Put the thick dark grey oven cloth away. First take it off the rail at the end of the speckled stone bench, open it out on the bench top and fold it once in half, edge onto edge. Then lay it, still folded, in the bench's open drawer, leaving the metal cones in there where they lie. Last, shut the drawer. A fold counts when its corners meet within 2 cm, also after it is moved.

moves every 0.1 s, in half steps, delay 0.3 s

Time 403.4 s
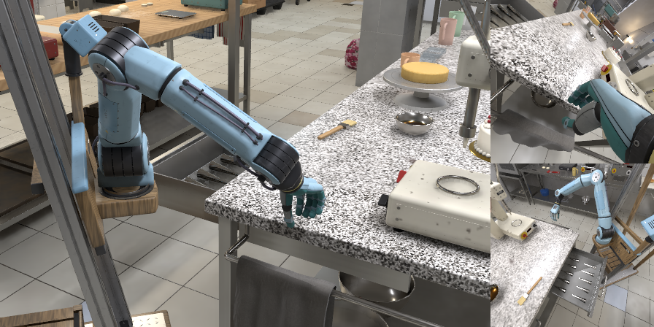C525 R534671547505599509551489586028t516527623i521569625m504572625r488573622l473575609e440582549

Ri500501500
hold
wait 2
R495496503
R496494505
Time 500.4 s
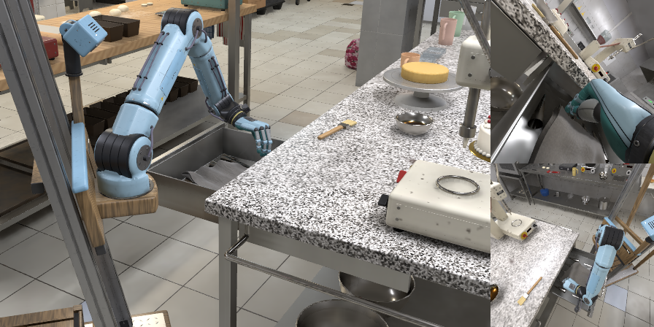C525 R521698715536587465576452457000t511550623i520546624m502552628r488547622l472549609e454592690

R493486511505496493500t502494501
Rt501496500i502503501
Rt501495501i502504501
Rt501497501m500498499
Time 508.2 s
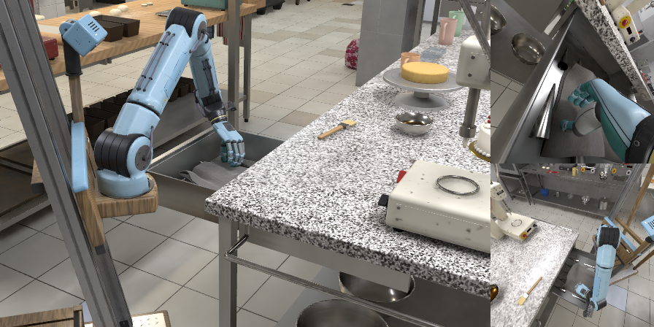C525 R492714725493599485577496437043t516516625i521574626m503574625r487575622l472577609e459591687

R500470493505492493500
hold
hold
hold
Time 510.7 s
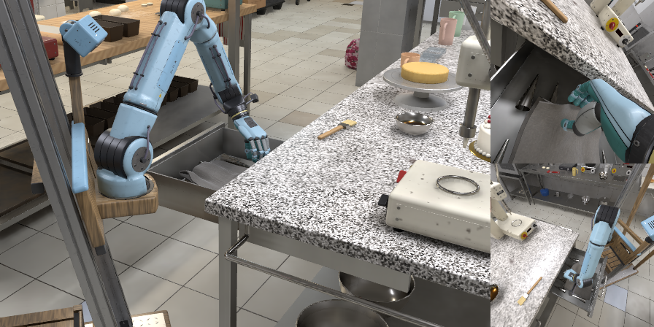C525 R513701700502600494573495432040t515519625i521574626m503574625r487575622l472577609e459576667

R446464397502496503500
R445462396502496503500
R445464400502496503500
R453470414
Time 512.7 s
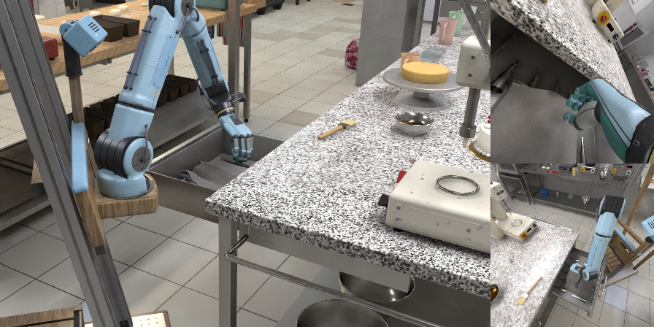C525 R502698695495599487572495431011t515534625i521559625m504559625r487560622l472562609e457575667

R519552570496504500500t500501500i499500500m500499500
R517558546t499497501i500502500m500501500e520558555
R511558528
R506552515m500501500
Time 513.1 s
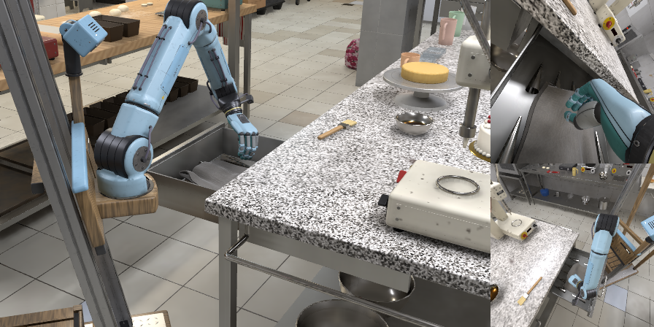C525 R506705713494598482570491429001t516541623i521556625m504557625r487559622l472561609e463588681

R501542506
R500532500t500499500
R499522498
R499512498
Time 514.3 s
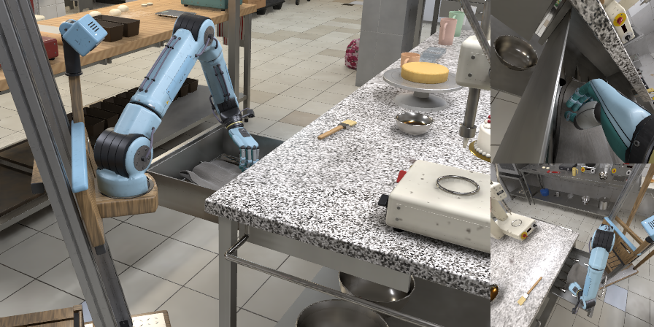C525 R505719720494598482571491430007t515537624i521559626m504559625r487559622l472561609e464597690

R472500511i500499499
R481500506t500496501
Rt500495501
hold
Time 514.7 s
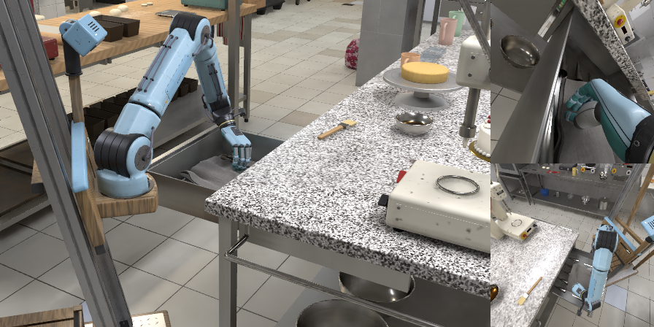C525 R499719723495598481573491432007t515537624i521558626m504559625r487559622l472561609e462597691

hold
hold
Ri499501500
hold
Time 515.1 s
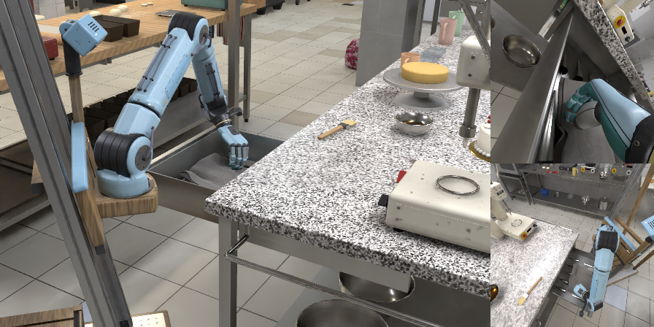C525 R497719723495598481574491433007t515536624i521557625m504559625r487559622l472561609e461597691

Rt500496501
Rt500496502
Ri501501501
hold
Rt501495501
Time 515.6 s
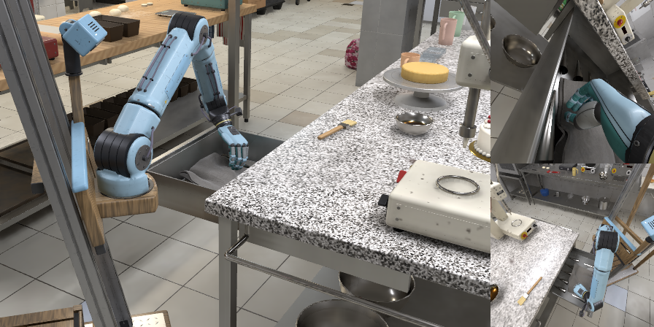C525 R497719723495598481574491433008t515536624i520558625m504559625r487559622l472561609e461597691

R497502499
R499502498
R505502497i500502500
R510498497
R510490497
R507478496
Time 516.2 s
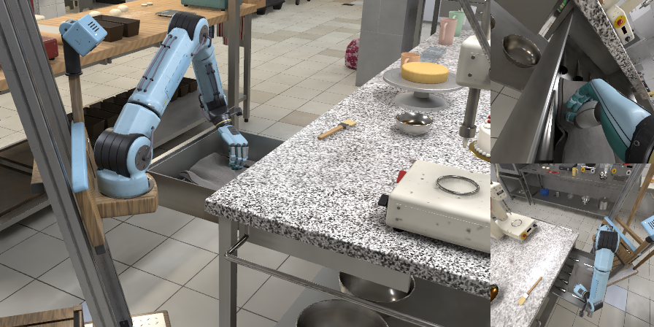C525 R497719723495598482574491433008t515535625i521557625m504559625r487559622l472561609e461597691

R501456497e486474483
R494436494502498499500t501500499i500499500
R482420485504494495500t500503499
R472414475505488493500
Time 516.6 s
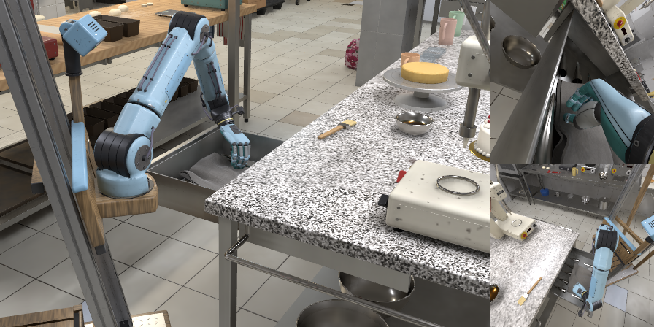C525 R499716723494598482574492433013t516531626i521559625m504559625r487559622l472561609e461595690

R461410465508484491500t499503499
R458412459509482488500
R462426462510484490500
R471444470507488492500
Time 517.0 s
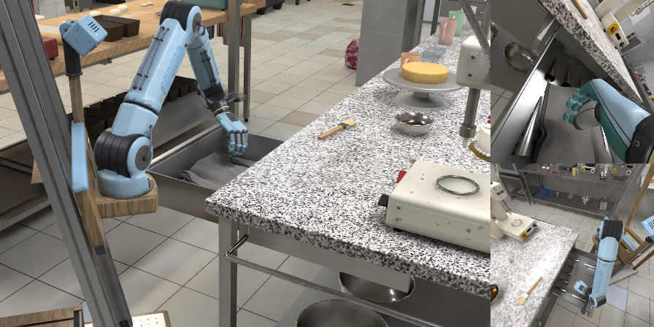C525 R495702720499599484577491437009t516534625i521558625m504559625r487559622l472561609e455583681

R483468482504492495500
hold
hold
hold
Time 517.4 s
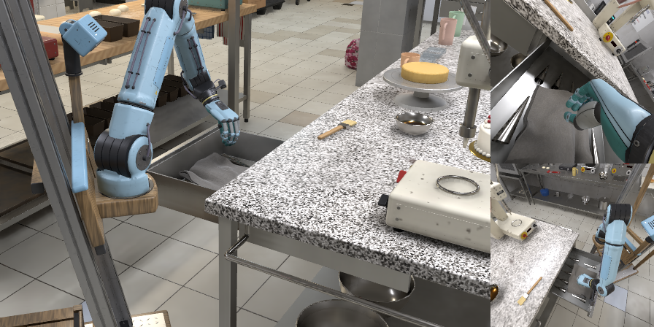C525 R490691715505599489582490443008t515536624i521558625m504559625r487559622l472561609e448573670

R475490501499498498500
R446482503499496494500
R412470507498494489500
R390464510498492488500
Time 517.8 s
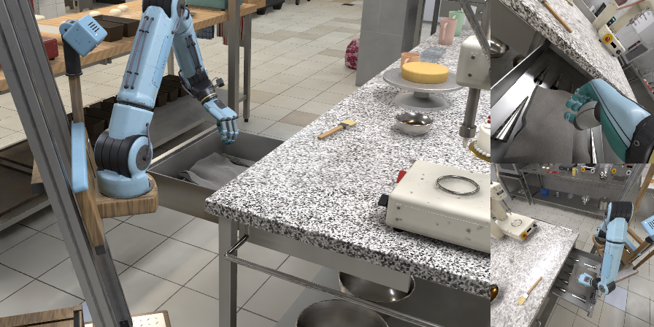C525 R489691714506599490582489444008t515536624i521558625m504559625r487559622l472561609e447573669

R377460511497492486500e436486493
R373462511497492486500e436490497
R373470513497492486500e440498509
R376482518495494487500e448508523
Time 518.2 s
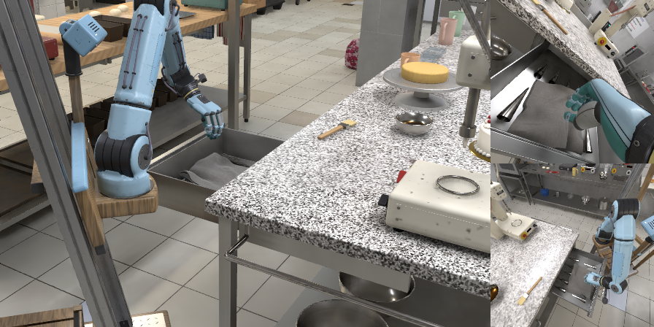C525 R472685716513598489583483448008t515536624i521558625m504559625r487559622l472561609e438570668

R380504527495496487500
R386526535493496488500
R396548539493498488500
R408564537494500490500
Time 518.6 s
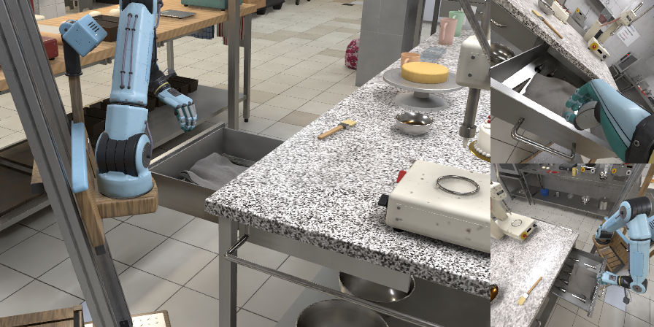C525 R451682719522597487584474451008t515536624i521558625m504559625r487559622l472561609e428571672

R431584528495500491500
R454598517
R481610506e478570570
R497608499
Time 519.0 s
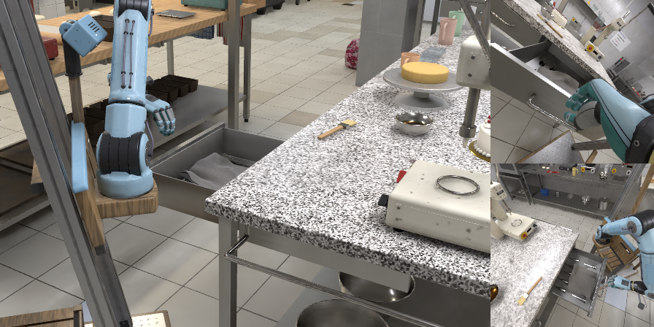C525 R435692726529594484582467453008t515536624i521558625m504559625r487559622l472561609e421582686

R509584492
R516554488
R513524490
hold
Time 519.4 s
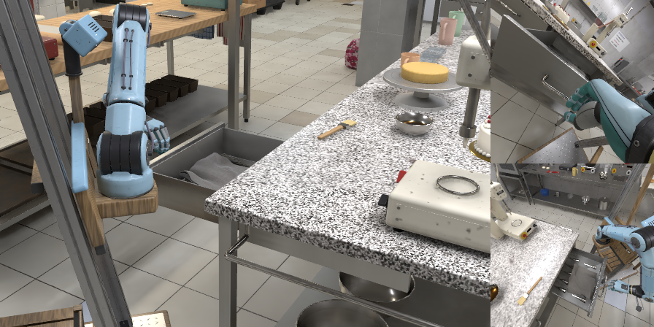C525 R433710726530594483582466454008t515535624i521558625m504559625r487559622l472561609e418594697

hold
hold
R508500493
R516502488
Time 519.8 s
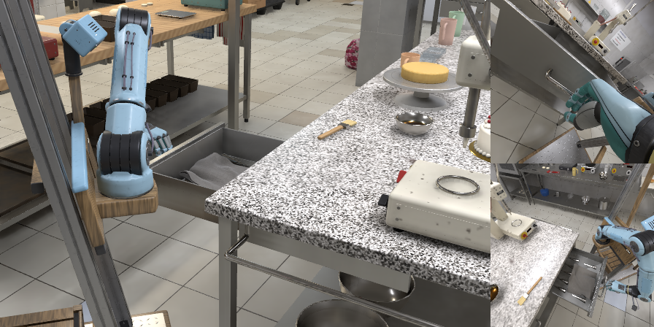C525 R435714725530594483582466453008t515536624i521558625m504559625r487559622l472561609e419595699

R530502480
R541502474
R561504465m500508503
R582504453m499512505r500505501
R597504444i500503501m499514507r500506502
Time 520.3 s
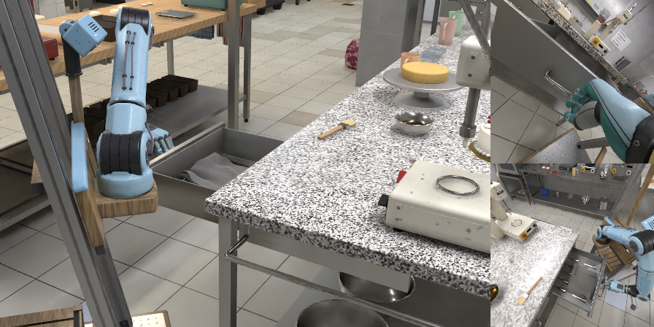C525 R437714724529594483582466454003t515536624i521558625m505550621r488556621l472561609e421594698

R606504439m499516507r500507502
R611504436i500503501m499518508r499508502
R612504434i500503500m499519507r499508502e543478475
R610504435m499521507r499508502
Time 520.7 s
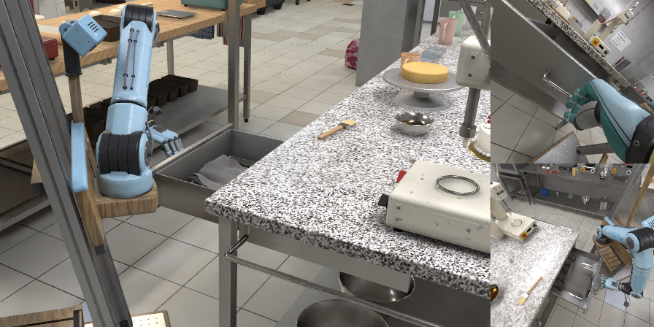C525 R449714717530594483581466453002t515536624i521557625m504549621r488555620l472561609e427590695

R610504435i500501500m499522506r499507502
R610504435i500499500m499522506
R610502435m499522506
R610502435m500521506
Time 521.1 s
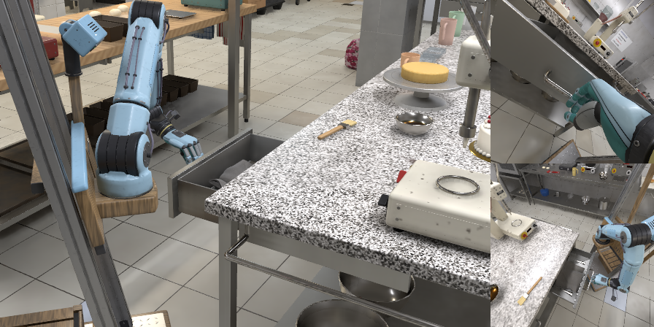C525 R467714708530594483582466453006t515536624i521560625m504552624r488559621l472561609e434587691

R610502435m500521505r500502501
R610502435m500522505
R608500436m500522505r500501501
R596500443r500499500
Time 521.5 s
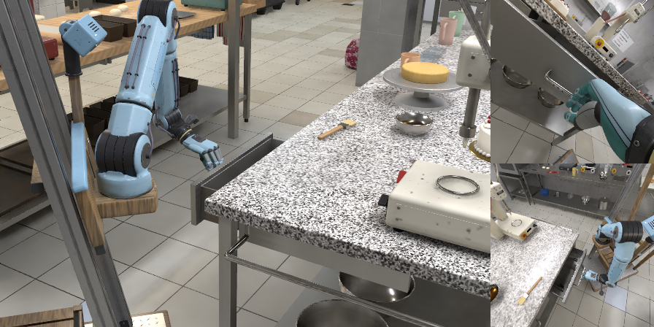C525 R484714698530594483582466453007t515536624i521558625m504555625r487562622l472561609e443585687

R581500452m500522505
R565500460r500497499
R553500467r500497499
R541500474m499521505
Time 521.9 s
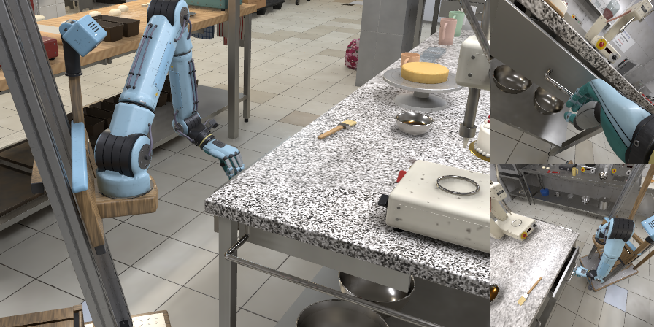C525 R500714688529594483582466453007t515536624i521558625m504557625r487562623l472561609e450584683

R530500480
R520500486
hold
Rm499521505
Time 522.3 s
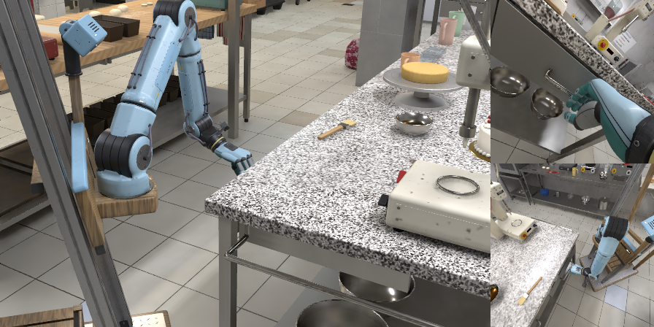C525 R508714684530594483582466453008t515536624i521558625m504558625r487559622l472561609e454584682

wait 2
R508500491
R512500489
R514500488
R515500487
R516500488m499521504
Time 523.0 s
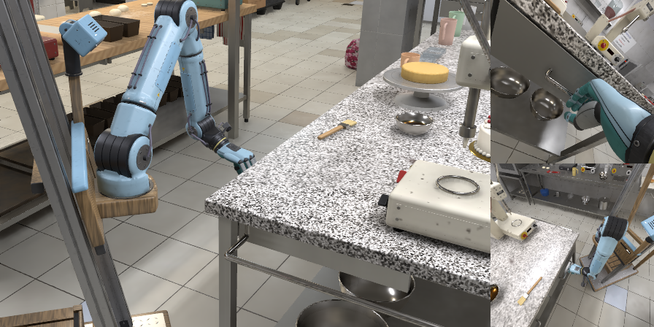C525 R509714684530594483582466454008t515536624i521558625m504558626r487559622l472561609e454584682

R516500488
R516500488
R517500486
R519500485m499523506
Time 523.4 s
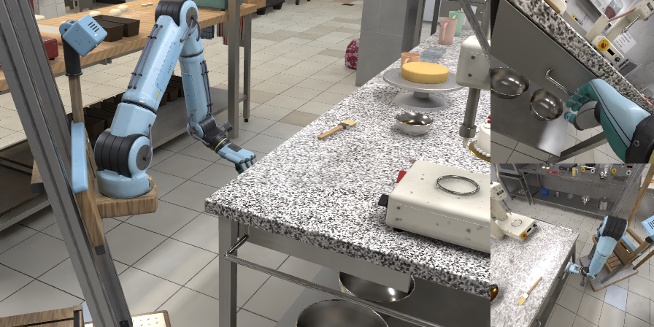C525 R510714683530594483582466454008t515536624i521558625m504557625r487559622l472561609e455584681

R519500485m499525506
R519500485m499527507
R521502484m499529507
R499500498m499531507
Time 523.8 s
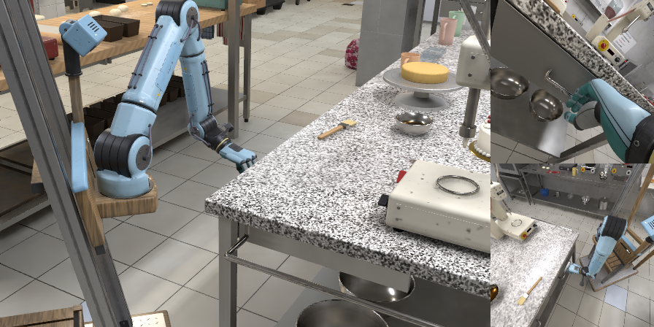C525 R511714682530594483582466454005t515536624i521558625m504553623r487558622l472561609e455584681

Rm499533508r500503501
Rm499533507
Rm499529505
Rm499528505
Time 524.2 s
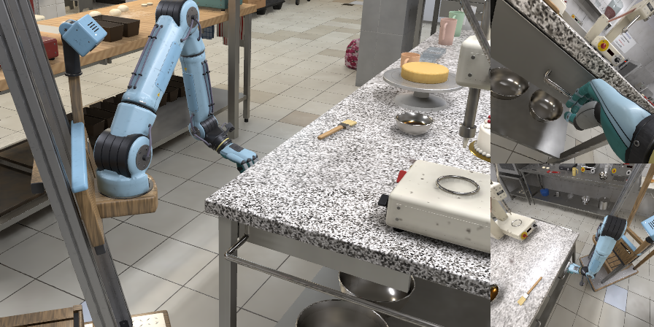C525 R510714683530594483581465453006t515536624i521558625m504555624r487558622l472561609e455584681

hold
R498498497t500495500i500504500m499532503r500504500l500505500
R479496507t500492501i500508500m499536502r500507500l500508500
R458488519t500489500i500510500m500537500r500510500l500510500
R439480530t500489500i500511500m500532498r500510500l500511500
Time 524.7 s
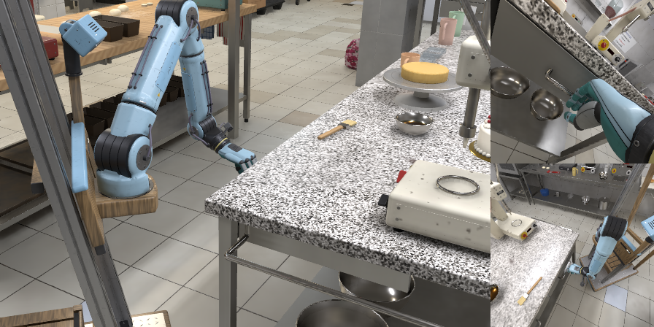C525 R510714683530594483582466453009t515535624i521558625m504560626r487560622l472561609e454584681

R426466540t500491500i500509500m500517496r500509500l500509500
R417448545m500490499
R419430544500500500500m500481500
R423424542m500481500
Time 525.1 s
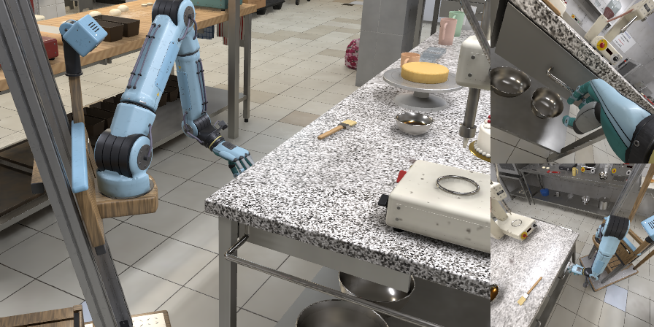C525 R502712687530594483581466453046t515523624i521571625m504597626r487571622l472574609e449582681

R433428536m500488500
R447440528
R464458518
R482478508
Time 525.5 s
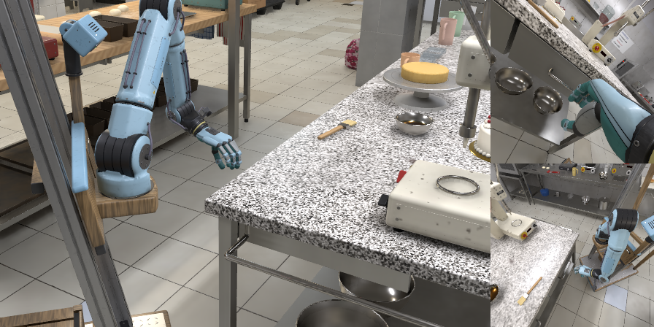C525 R488701695530594483582466453043t515519624i521574625m504579625r487575622l472577609e441575674

hold
hold
R497498499
hold
